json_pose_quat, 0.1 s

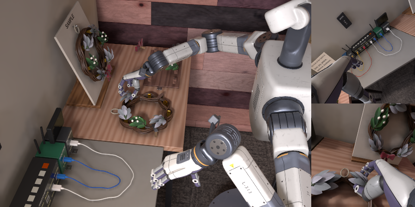R 632 -209 59, 14 25 -96, 93 -36 4, 34, tips 26 26 122, 24 76 126, 6 73 124, -10 43 56, -22 42 51. L 379 405 283, 0 0 -100, -100 0 0, 96, tips 15 12 123, 21 -106 124, 4 -106 125, -13 -107 122, -28 -104 102. Base. Camera 371 1054 1141, 8 -75 -66, -99 -12 1
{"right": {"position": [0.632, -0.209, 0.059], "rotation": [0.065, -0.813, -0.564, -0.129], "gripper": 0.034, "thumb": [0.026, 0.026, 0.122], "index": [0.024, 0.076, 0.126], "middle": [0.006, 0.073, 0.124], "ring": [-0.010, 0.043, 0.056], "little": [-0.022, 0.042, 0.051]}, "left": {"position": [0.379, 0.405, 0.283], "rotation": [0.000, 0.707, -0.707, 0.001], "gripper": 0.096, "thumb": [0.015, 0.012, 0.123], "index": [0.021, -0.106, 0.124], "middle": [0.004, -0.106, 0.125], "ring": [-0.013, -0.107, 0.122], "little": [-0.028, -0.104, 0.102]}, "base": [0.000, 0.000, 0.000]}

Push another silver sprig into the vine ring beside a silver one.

{"right": {"position": [0.623, -0.218, 0.030], "rotation": [0.072, -0.819, -0.559, -0.110], "gripper": 0.019, "thumb": [0.021, 0.064, 0.105], "index": [0.021, 0.049, 0.118], "middle": [0.005, 0.050, 0.116], "ring": [-0.010, 0.043, 0.057], "little": [-0.021, 0.042, 0.051]}, "left": {"position": [0.381, 0.403, 0.284], "rotation": [0.000, 0.707, -0.707, 0.000]}}
